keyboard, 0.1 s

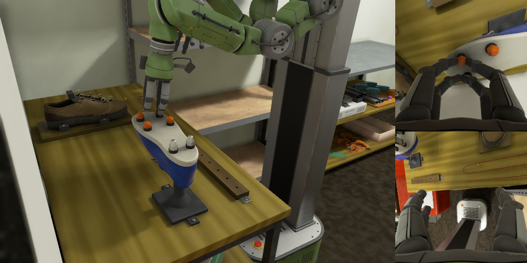R -29 270 1168, -18 87 -45, -44 34 83, 126, tips 18 -74 147, 18 74 147, -18 74 147, -18 -74 147. L -111 344 779, -18 98 -4, 20 0 -98, 11, tips 19 14 146, 18 -13 146, -18 -5 143, -18 5 143. Base. Camera 538, 1 47 88, 100 -2 0

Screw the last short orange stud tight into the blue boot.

L> w3 e12 x11
